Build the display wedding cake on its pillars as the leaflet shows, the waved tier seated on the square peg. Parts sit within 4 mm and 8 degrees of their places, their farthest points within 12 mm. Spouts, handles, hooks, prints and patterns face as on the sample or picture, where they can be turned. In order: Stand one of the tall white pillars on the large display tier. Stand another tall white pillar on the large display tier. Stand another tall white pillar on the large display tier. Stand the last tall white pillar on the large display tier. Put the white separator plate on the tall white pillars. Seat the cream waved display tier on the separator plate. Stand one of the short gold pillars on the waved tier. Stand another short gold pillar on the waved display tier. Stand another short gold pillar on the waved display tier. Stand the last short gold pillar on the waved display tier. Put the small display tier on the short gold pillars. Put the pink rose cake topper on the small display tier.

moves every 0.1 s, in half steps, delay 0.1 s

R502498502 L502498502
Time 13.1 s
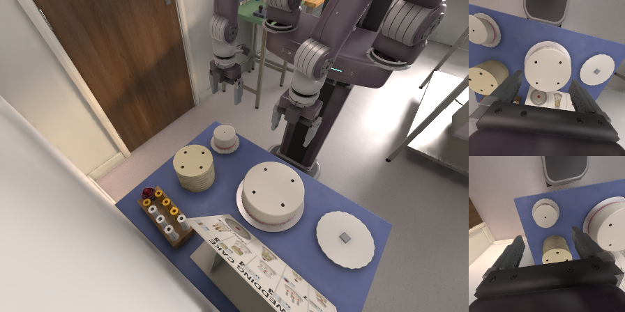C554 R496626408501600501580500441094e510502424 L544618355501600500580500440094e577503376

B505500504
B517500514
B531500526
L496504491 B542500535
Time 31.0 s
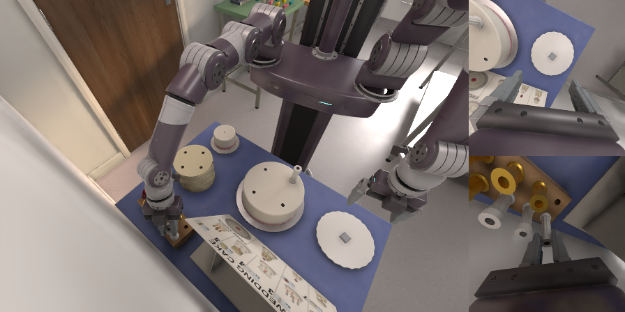C554 R455664298499595468600501501023e485568365 L591633304500600500588500453094e600516340

R510410510500504498500
R529416523500516498500
R548436537500528500500
R561462547500534500500
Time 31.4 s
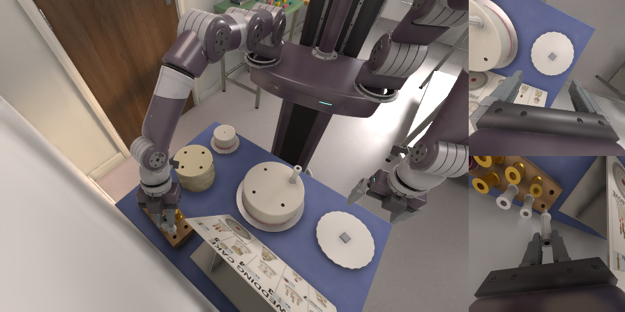C554 R458647300498594467600500495023e488550367 L591633304500600500588500453094e600516340

R565480548502536498500
R566488546502536498500
R566490542502536498500
R567490537500536498500
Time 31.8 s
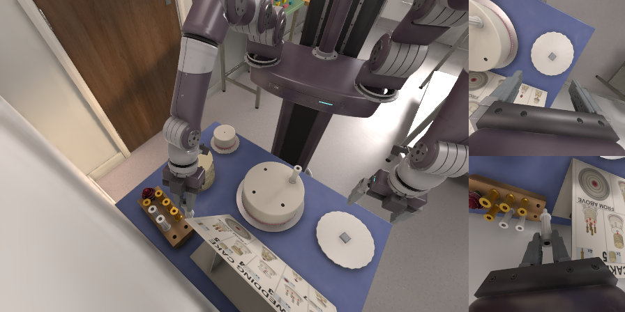C554 R471641309489594469595501469023e497534370 L591633304500600500588500453094e600516340

R568490535500536498500
R570490533502536498500
R572490530502536500500
R571492528502538500500
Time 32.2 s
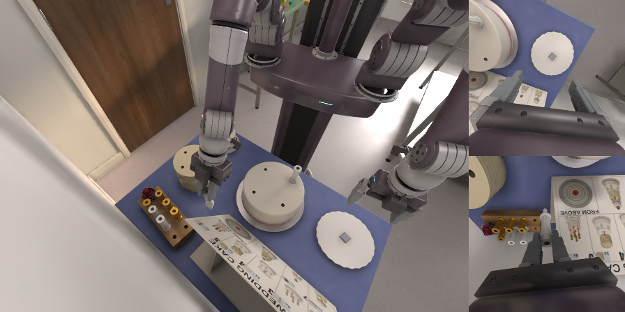C554 R484639316483594472585500447023e508527371 L591633304500600500588500453094e600516340

R572492524500538498500
R571490520500536498500
R571490516502536498500
R572490514502538498500
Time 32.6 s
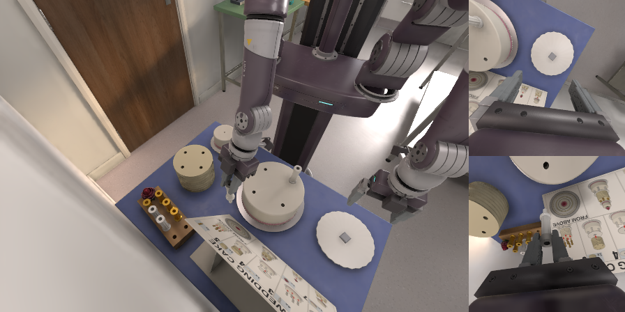C554 R501637321475594479565501424023e520524371 L591633304500600500588500453094e600516340

R574492511500538500500
R575490507500536500500
R574490503500536498500
R575490499500536498500
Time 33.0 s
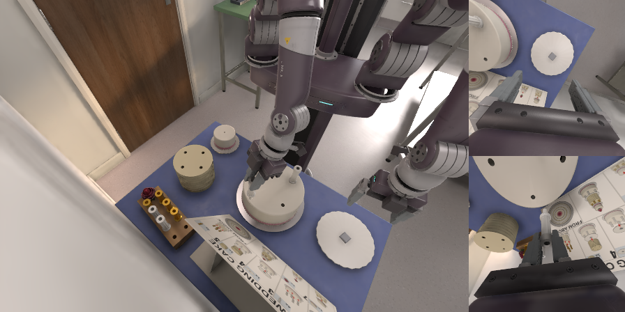C554 R515635323470594486544501410023e532523371 L591633304500600500588500453094e600516340

R576490495502536498500
R574490493502534498500
R570492494500532498500
R552492495500526498500
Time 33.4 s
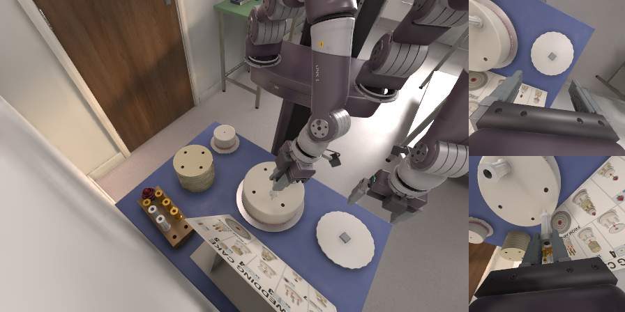C554 R534632322468595496515501401023e542526370 L591633304500600500588500453094e600516340

R534494497500518500500
R516496501
hold
R498498502
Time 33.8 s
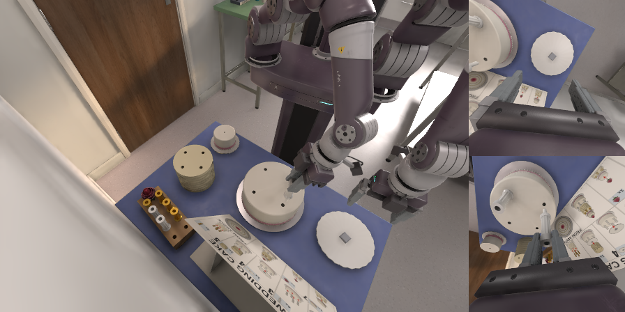C554 R542631320467594501501501400023e547529369 L591633304500600500588500453094e600516340

hold
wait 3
R496498503
hold
hold
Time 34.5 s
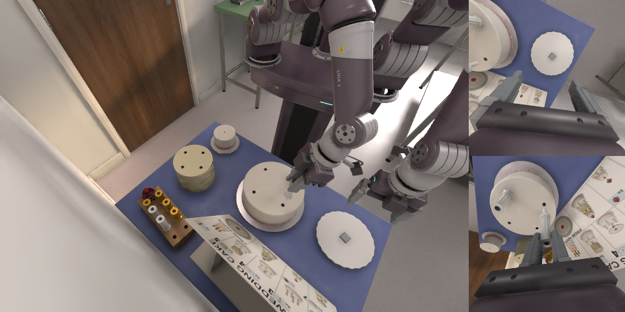C554 R542631320467595500501501400023e546529369 L591633304500600500588500453094e600516340

hold
R499518504
R497536505
R496538503
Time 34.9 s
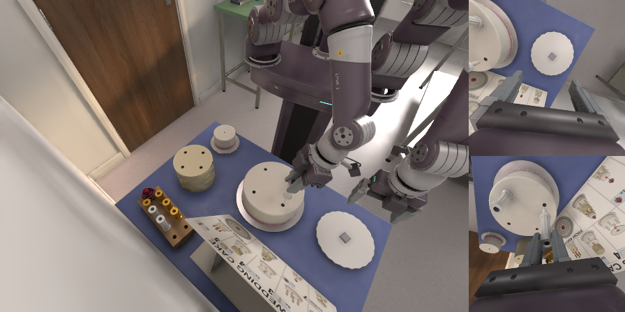C554 R542634321467594501501501400023e547530368 L591633304500600500588500453094e600516340

R496534503
R498532502
R499532504
R501534504
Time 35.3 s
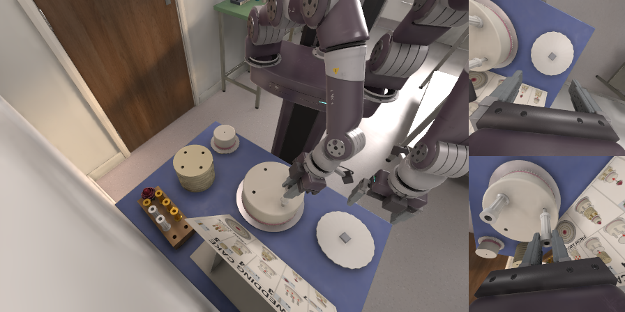C554 R541642321467594501501501400023e547535365 L591633304500600500588500453094e600516340

R501536504
R500528502
R500518502
hold
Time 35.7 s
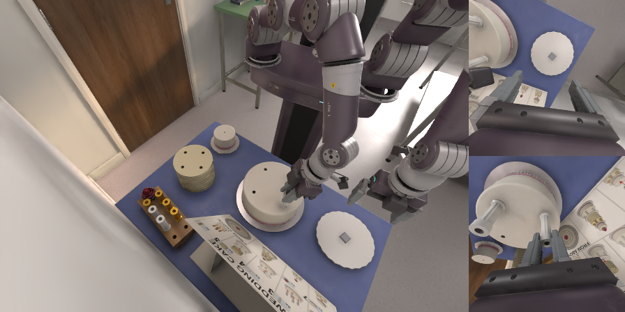C554 R542650321467594500501501400023e548541363 L591633304500600500588500453094e600516340

R498500502
hold
hold
R498500502500500500511
hold
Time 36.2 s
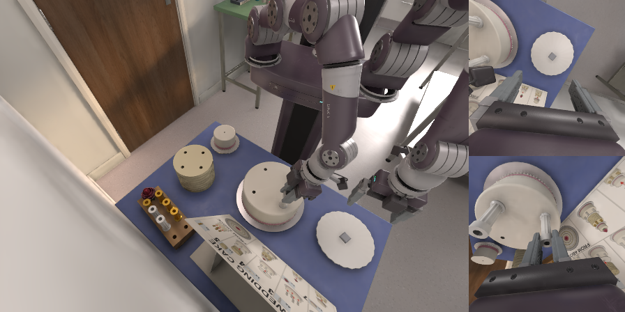C554 R542650321467595500501501400023e548541363 L591633304500600500588500453094e600516340

hold
hold
R498484502
R499462504
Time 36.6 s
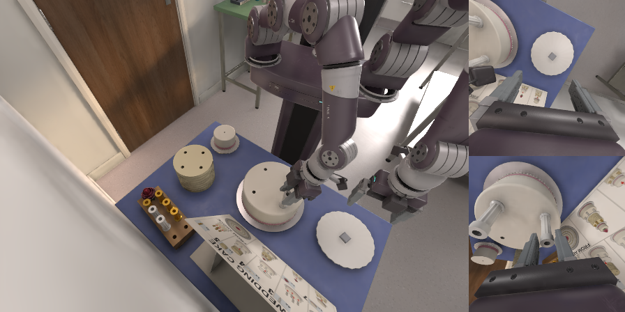C554 R541650321467595501501501400034e548542363 L591633304500600500588500453094e600516340

R487446507500494498500
R463438510500484498500
R438452515500474500500
R422484518498468502500
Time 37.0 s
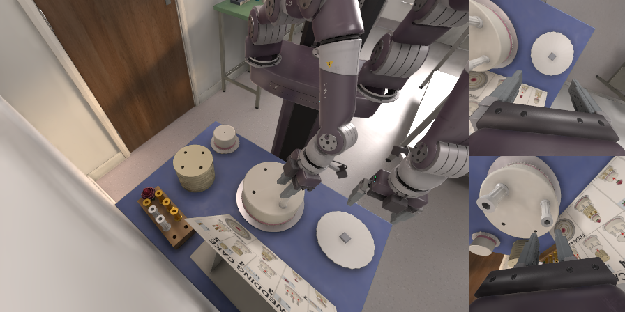C554 R536639322468595497510500400034e545532367 L591633304500600500588500453094e600516340

R416506517500464502500
R415512515500462500500
R417514511500462500500
R418514509498462500500
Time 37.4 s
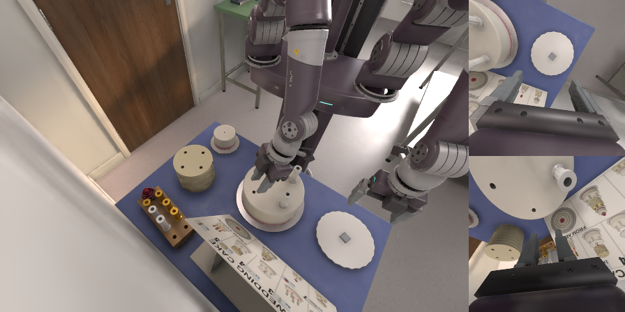C554 R518640325470595489537500407034e534527369 L591633304500600500588500453094e600516340

R422514506498464498500
R427512503499466494500
R430512498497466495500
R427512492495464497500
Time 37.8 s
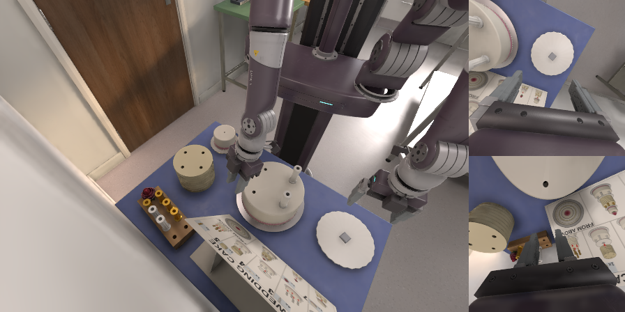C554 R501644325478596481561498420034e520527370 L591633304500600500588500453094e600516340

R424512489498464500500
R420512486500464508500
R425512485500468510500
R440508484499474506500
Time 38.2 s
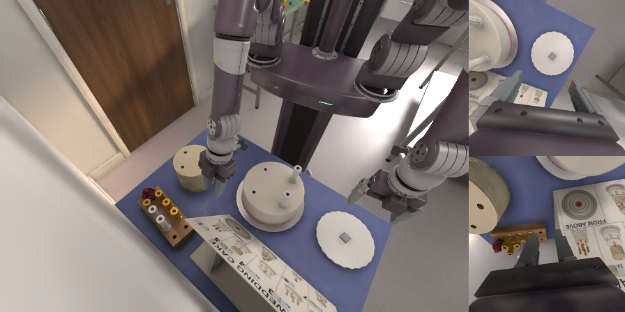C554 R487647323483595475578498438034e507530369 L591633304500600500588500453094e600516340

R450506486499478504500
R450504486500478502500
R445506481500476500500
R442508477500472498500
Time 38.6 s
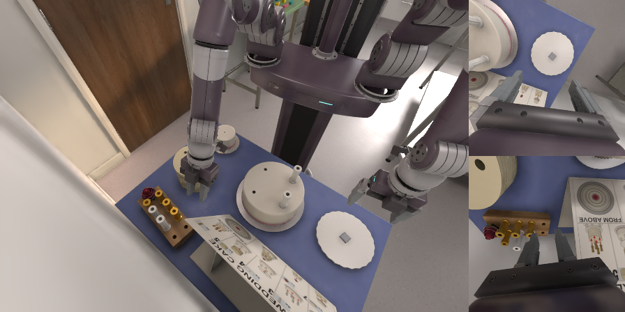C554 R474649320484595472589501454034e499534369 L591633304500600500588500453094e600516340

R435510470500466498500
R432514465498464500500
R431514461498462500500
R431514461498462500500
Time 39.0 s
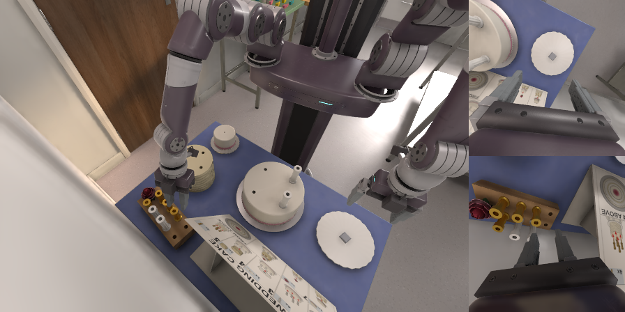C554 R459652313494595469597499477034e489543370 L591633304500600500588500453094e600516340

R438510466498468502500
R454508477500476502500
R475502487500484502500
R491500496
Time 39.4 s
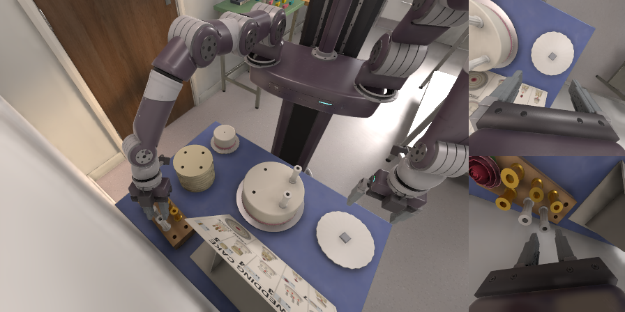C554 R447655306501595468600499499034e481557370 L591633304500600500588500453094e600516340

hold
hold
hold
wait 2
R504498499
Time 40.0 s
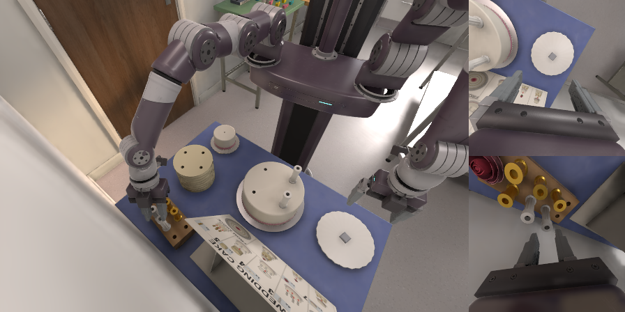C554 R447655306501595468600499500034e480559370 L591633304500600500588500453094e600516340

hold
hold
hold
R503510504498500500500
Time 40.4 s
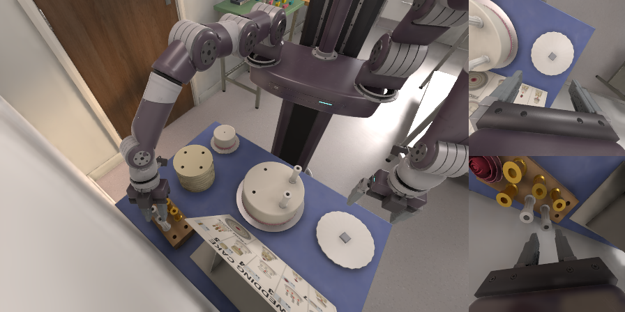C554 R447655305501595468600500500034e480559370 L591633304500600500588500453094e600516340

R503524505
R503532505
R500534502
R500530502
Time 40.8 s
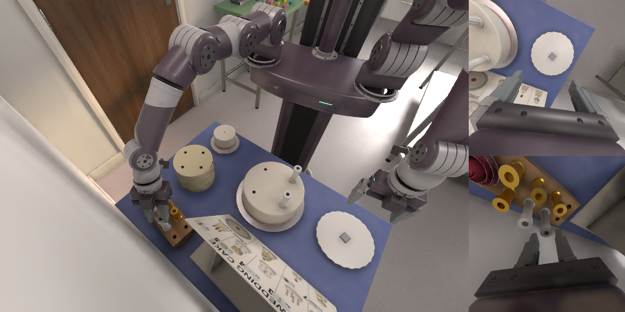C554 R447660306501595467600500501034e480562369 L591633304500600500588500453094e600516340

R500522502
hold
hold
R502498502
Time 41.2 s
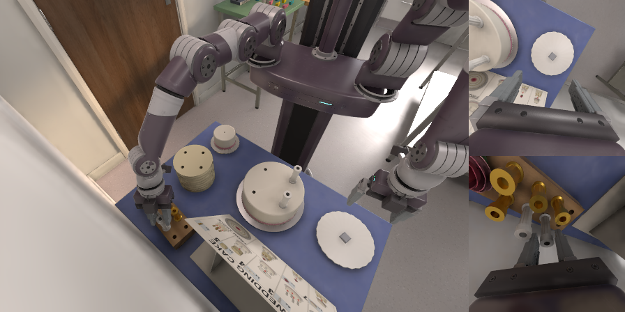C554 R447665306501595468600499501034e479567369 L591633304500600500588500453094e600516340

R502498502500500500485
R500498502
hold
hold
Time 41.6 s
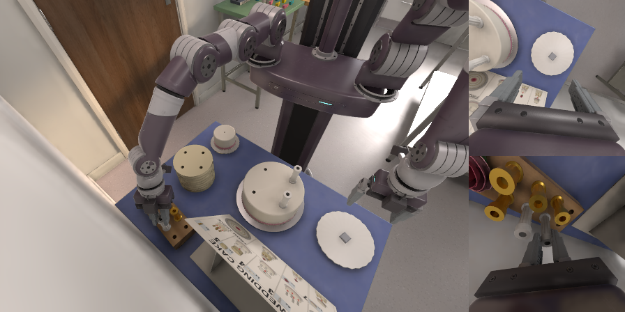C554 R447665306501595468600500501023e480567369 L591633304500600500588500453094e600516340

hold
hold
R502476502
R502448502
R503418504
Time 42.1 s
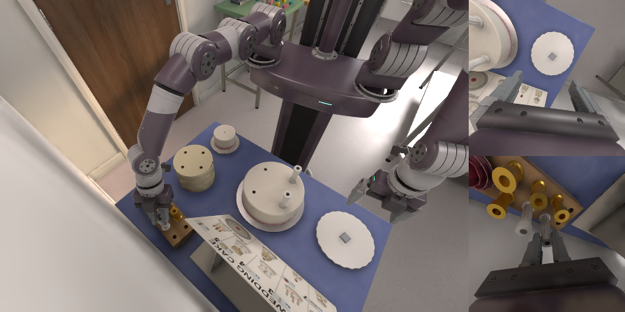C554 R447663306501595467600500500023e480565369 L591633304500600500588500453094e600516340

R507402507500502500500
R524402516500512500500
R542414524500522500500
R558442533502530498500
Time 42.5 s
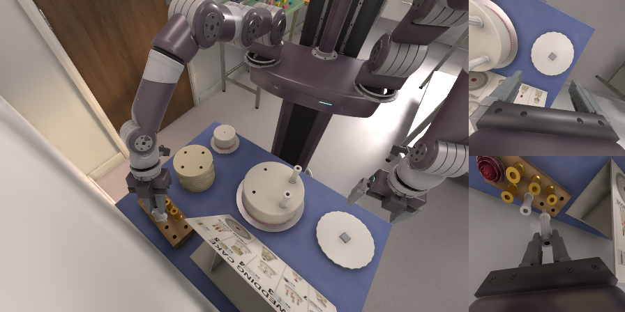C554 R450642308498594467600500494023e483548371 L591633304500600500588500453094e600516340

R568470541502534498500
R570486543500538498500
R572492542500538498500
R572494542502538500500
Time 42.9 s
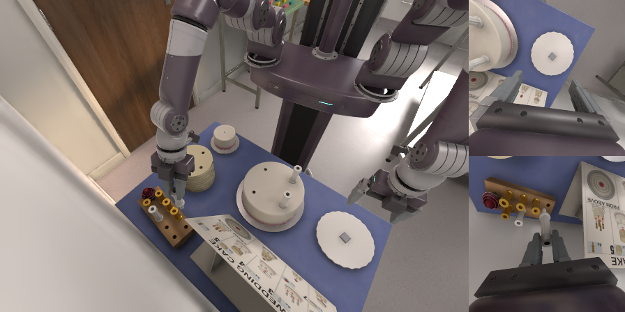C554 R463636315491594468596500472023e493531375 L591633304500600500588500453094e600516340

R572494542502538500500
R572494540502536498500
R572494540499536496500
R572496542499536496500
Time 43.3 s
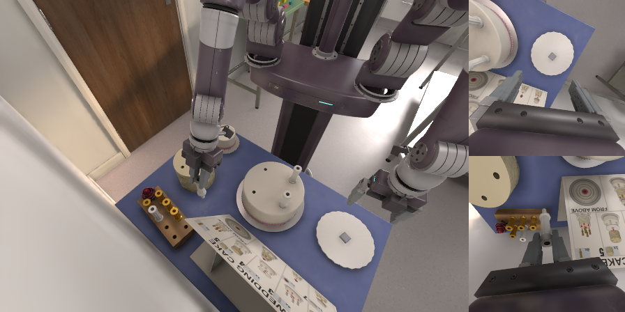C554 R478635323482594472584500446023e503523376 L591633304500600500588500453094e600516340

R574498544501538496500
R575498548503538493500
R575498548502536489500
R571498547502536491500
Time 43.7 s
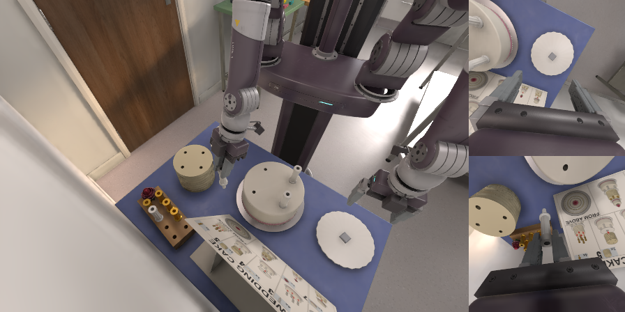C554 R495633333477595479563498423023e514518378 L591633304500600500588500453094e600516340

R568498545504538497500
R566496544503538504500
R564496542502536508500
R564496544503536505500
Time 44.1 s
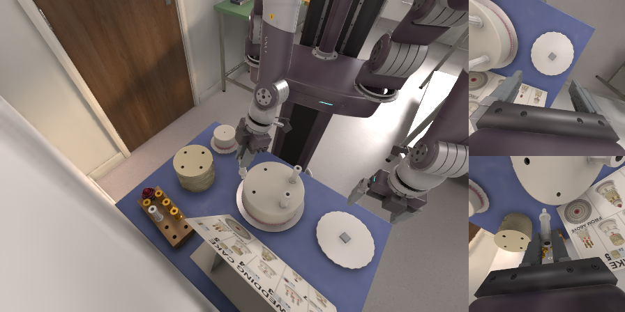C554 R510633342472595486540498408023e525515381 L591633304500600500588500453094e600516340

R566496546502538502500
R568496545502538500500
R566496542502536500500
R552496534502528498500
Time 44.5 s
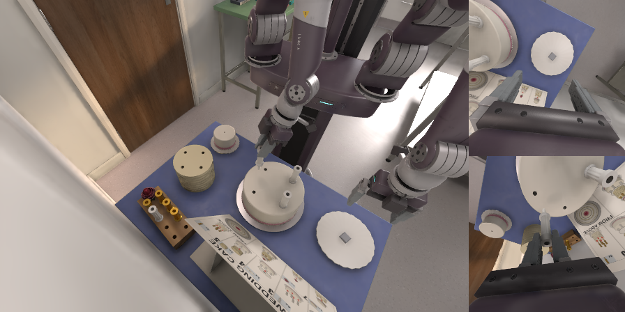C554 R524631350467594495514500401023e536515383 L591633304500600500588500453094e600516340

R536498525502520498500
R519500514
R507500507500504500500
R499498504500502500500
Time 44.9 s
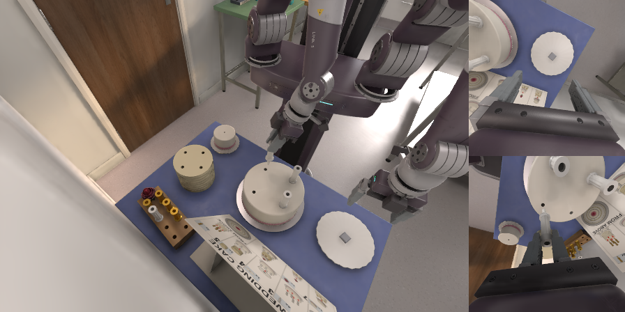C554 R531631354467594499502500400023e542514385 L591633304500600500588500453094e600516340

R498498502
hold
R498502502
R497516505
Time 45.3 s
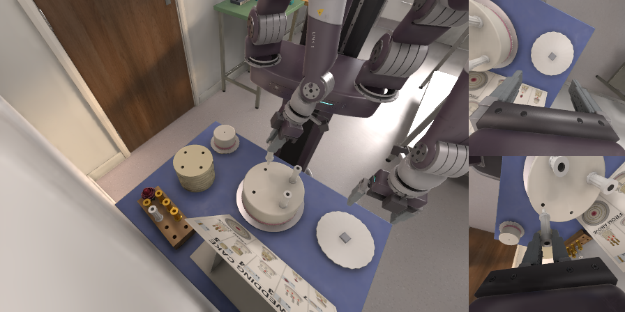C554 R531631354467594500501500400023e542514385 L591633304500600500588500453094e600516340

R493534507
R493538506
R495534503
R499532504
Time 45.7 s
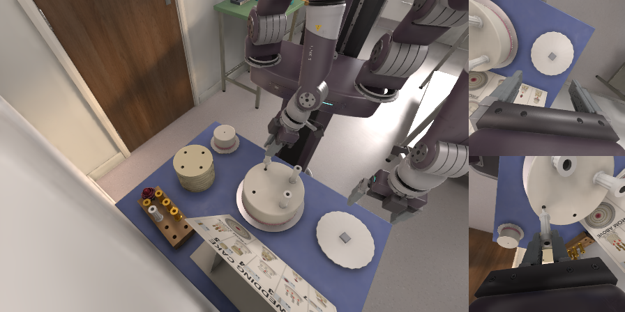C554 R530638355467594500501500400023e542519381 L591633304500600500588500453094e600516340

R501532504
R501534504
R501536504
R501530504
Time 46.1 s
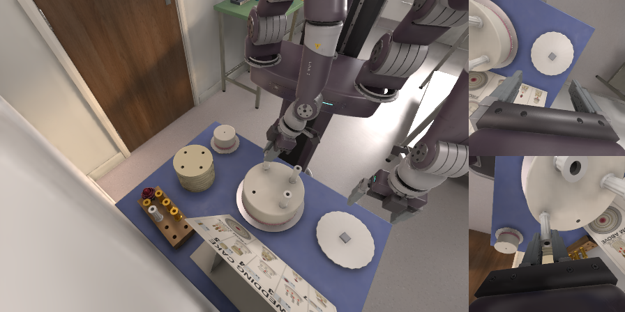C554 R530646355467594500501500400023e543525377 L591633304500600500588500453094e600516340

R501518504
R501508504
hold
hold
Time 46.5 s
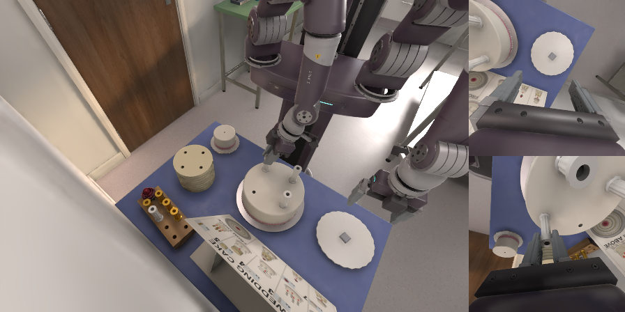C554 R530650355467594499501500400023e544529375 L591633304500600500588500453094e600516340

R498500502500500498511
hold
hold
hold
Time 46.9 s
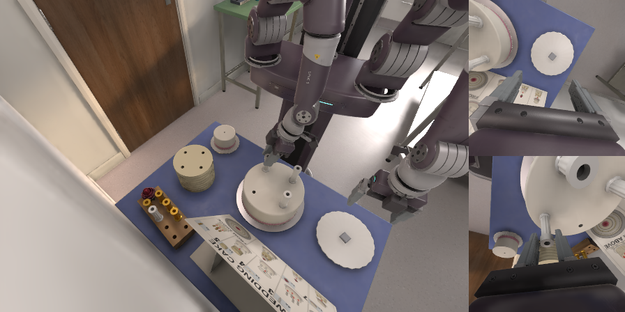C554 R530650355467594499501500400034e544529375 L591633304500600500588500453094e600516340

R498496502
R498478502
R498456500500498500500
R478452482500488500500
R455464458500476500500
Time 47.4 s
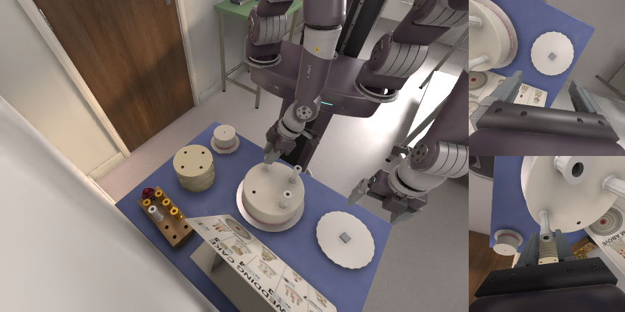C554 R530645355467595499502499400034e543525377 L591633304500600500588500453094e600516340

R444484444501468496500
R443502442500466492500
R442510445498464488500
R443510448496464489500
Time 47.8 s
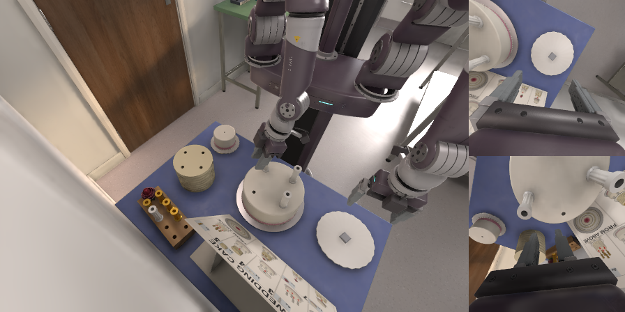C554 R519641344472596493523500403034e533522376 L591633304500600500588500453094e600516340

R441508449492464491500
R437510450491462496500
R433510452492462500500
R430510455493462504500
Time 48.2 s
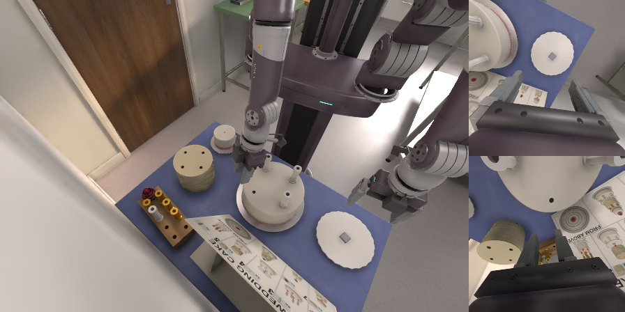C554 R506644333482597484548494413034e520525372 L591633304500600500588500453094e600516340

R424510456496464509500
R420510459499464515500
R419510463499464515500
R420510467498466513500
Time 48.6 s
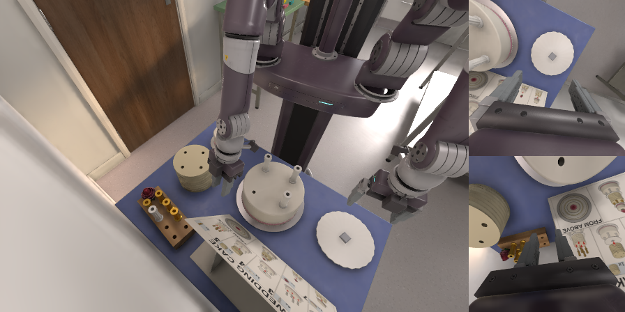C554 R490647324482596477571496429034e509530369 L591633304500600500588500453094e600516340

R427508474498470509500
R439506480499474504500
R443506483500476502500
R436506485500472502500
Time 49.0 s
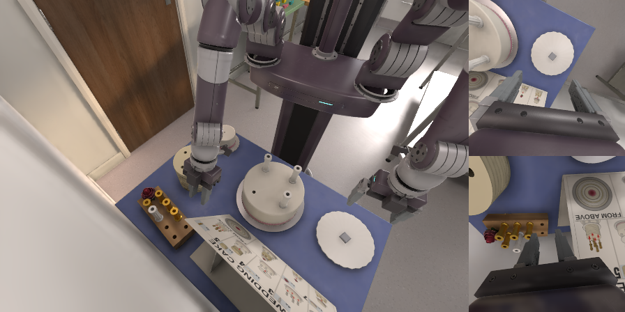C554 R475649318483595472585500447034e499535368 L591633304500600500588500453094e600516340

R426508487500466502500
R416512489500462500500
R415514493498462500500
R413512495498462500500
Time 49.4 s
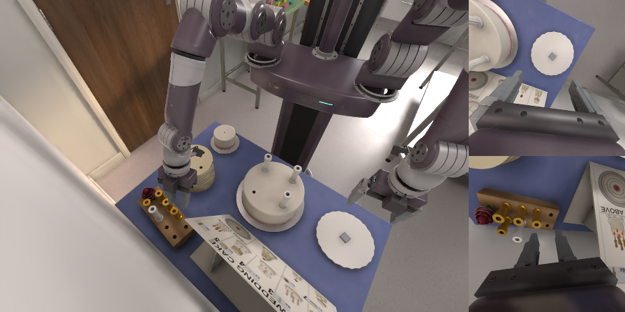C554 R460652315491595470595500469034e488543370 L591633304500600500588500453094e600516340

R418510496498462502500
R433508500500468502500
R453504499500478502500
R475502499498490502500
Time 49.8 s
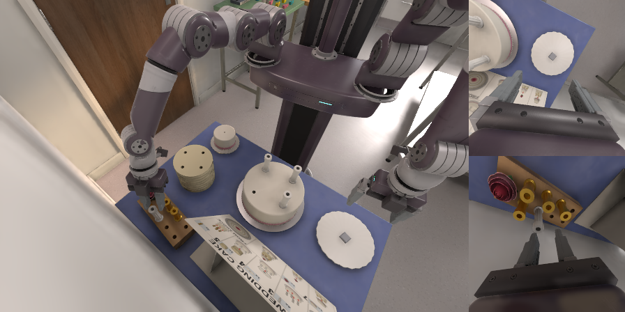C554 R442655314500595468600499496034e477555373 L591633304500600500588500453094e600516340

R492500502
R500498502500500500500
hold
hold
